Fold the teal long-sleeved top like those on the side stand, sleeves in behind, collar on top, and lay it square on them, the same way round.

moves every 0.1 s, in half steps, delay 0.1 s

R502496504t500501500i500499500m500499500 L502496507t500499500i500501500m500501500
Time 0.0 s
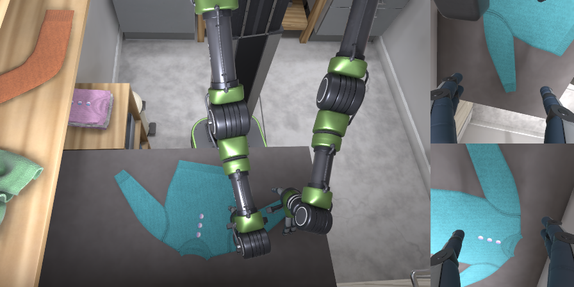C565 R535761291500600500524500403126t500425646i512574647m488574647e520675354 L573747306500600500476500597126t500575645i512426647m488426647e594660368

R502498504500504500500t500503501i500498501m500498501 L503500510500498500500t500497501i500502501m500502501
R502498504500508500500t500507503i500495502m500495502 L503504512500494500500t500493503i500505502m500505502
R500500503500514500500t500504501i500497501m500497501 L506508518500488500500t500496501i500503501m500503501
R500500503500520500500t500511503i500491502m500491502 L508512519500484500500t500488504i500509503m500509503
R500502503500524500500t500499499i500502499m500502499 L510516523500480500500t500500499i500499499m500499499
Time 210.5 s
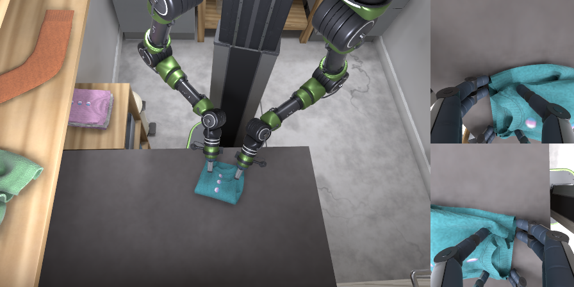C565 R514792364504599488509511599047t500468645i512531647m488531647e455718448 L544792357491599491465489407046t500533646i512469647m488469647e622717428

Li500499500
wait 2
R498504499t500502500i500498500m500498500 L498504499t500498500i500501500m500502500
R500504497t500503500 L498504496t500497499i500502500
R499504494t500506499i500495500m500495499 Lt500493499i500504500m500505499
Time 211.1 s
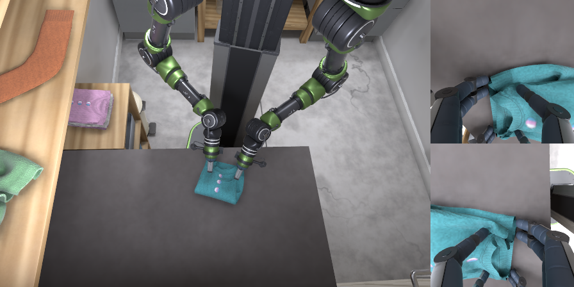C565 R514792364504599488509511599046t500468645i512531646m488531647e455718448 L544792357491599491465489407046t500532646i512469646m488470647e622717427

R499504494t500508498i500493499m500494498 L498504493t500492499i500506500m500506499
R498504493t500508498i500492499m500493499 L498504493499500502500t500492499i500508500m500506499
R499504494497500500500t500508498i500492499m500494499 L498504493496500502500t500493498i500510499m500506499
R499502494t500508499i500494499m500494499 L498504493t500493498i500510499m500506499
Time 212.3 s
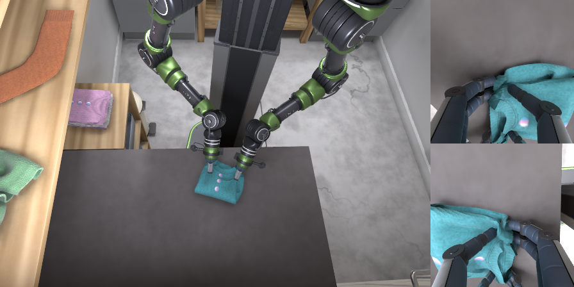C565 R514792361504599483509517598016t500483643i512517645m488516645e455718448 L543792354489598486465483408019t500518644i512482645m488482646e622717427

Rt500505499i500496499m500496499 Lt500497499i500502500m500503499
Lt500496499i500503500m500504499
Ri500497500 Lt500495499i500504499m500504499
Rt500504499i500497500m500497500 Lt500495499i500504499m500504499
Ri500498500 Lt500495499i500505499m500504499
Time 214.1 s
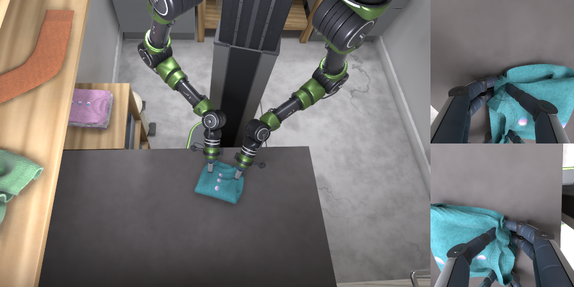C565 R514792361503598483509517598007t500487644i512511645m488512645e455718448 L543792354489598486465483408010t500514644i512486646m488486646e622717427

hold
Lt500498500i500502500m500502500
R500502500
Lm500502500
Lt500498499i500502499m500503499
hold
Lt500498499
Li500502500
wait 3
R499494502497502500500 L500492500497498500500
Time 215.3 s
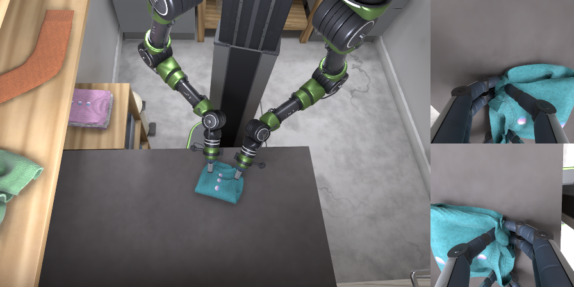C565 R514792361503598483509517598006t500488643i512511645m488511645e456718448 L542792354489598486465483408006t500512644i512489646m488488646e622717427

R499486502493502502500 L500486500494498501500
R500476500490502503500 L500476500490498503500
R500468497489500504500t500504499i500497500 L500468497488500503500
R498464496489500504500t500501500i500500501m500499500 L499462494488500503500t500498500
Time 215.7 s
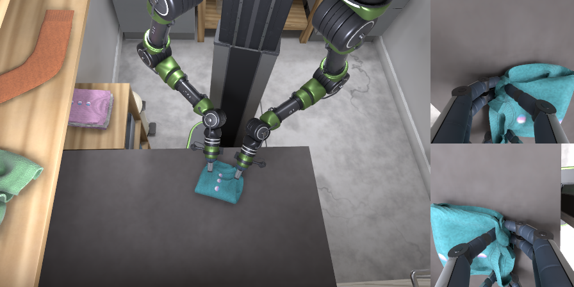C565 R514790361503598480510519598005t500489643i512510645m488511645e454718448 L543791354489598484466481408006t500512644i512489646m488489646e623717427

R498460493490500503500 L498460493489500501500
R497460490490500503500t500501500 L499462492490500503500
R497462488492500501500 L497464490492500501500m500502500
R497468488493500502500 L499468489493500502500
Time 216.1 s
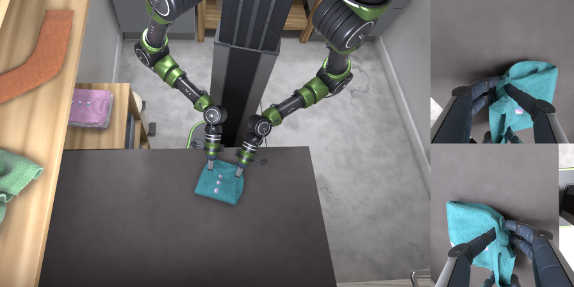C565 R513785360501597475510525596006t500488644i512511646m488511645e452717448 L542785353488597478466475409005t500511644i512489646m488489646e625715427

R497474490 L496472489
R498482493 L498482493t500498499m500503499
R500490497497502500500 L498490496i500502500
hold
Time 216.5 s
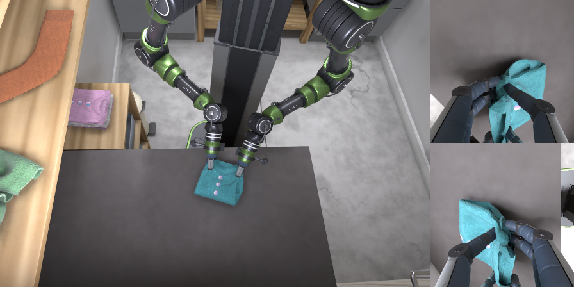C565 R513780358500596472509528596007t500488644i512511646m488511645e452717448 L542780351487596475467472410005t500511644i512489646m488490646e626715427

R500498500
hold
Lt500498499
hold
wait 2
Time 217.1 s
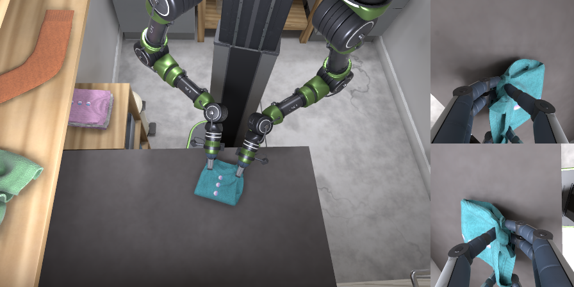C565 R513780358500596471510528595007t500488644i512511646m488511645e452717448 L542780351487596475467472410004t500511644i512490646m488490646e626715427

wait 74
L500498500
R500494497497500500500 L500492497497500500500
R498486493 L498486493494500501500
R499478489492500501500 L499478489493498502500
R497472485492500501500 L497472485490498503500
R496464482489500501500m500498500 L496464482488498506500
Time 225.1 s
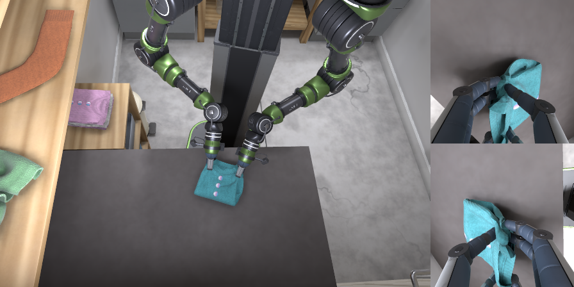C565 R513778357500595470510530595007t500488644i512511646m488511645e452717448 L542778350487595473467470411004t500511644i512490646m488490646e626715427

R493458477486500502500 L495458478485500506500
R493454474483500502500 L494454472485500506500
R492450468482502501500 L494450469483498505500
R492450465482502501500i500498499 L492448465484498508500
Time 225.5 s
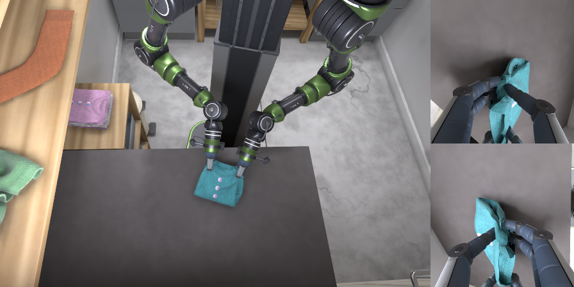C565 R512772353499593464510536593006t500488644i512511646m488511646e452717449 L541772347484593466468463413004t500511644i512490646m488490646e626715428

R491448463482504501500t500503499 L490448464484496508500
R491450463483504502500 L490448461484496508500
R490450461483504502500 L491448460484496508500
R491448460483504502500t500502500 L491450460485496506500t500498500
